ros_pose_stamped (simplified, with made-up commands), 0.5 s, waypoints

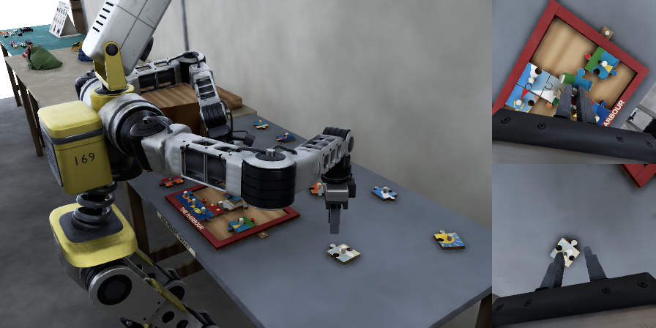R 395 -386 873, 2 0 -100, 60 80 1, 34. L 290 -110 874, 10 -24 -97, -94 -34 -1, 10. Base. Camera -243 -1065 1486, 46 77 -44, 85 -53 -4
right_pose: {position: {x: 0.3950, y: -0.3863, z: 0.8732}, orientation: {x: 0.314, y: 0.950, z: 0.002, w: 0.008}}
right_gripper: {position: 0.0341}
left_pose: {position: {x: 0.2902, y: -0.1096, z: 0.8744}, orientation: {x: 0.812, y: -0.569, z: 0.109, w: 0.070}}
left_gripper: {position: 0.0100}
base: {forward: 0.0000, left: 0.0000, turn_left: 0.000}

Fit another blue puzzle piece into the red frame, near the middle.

right_pose: {position: {x: 0.3978, y: -0.4202, z: 0.8545}, orientation: {x: 0.309, y: 0.951, z: 0.003, w: 0.000}}
left_pose: {position: {x: 0.2626, y: -0.1310, z: 0.8436}, orientation: {x: 0.752, y: -0.646, z: 0.099, w: 0.084}}
left_gripper: {position: 0.0000}
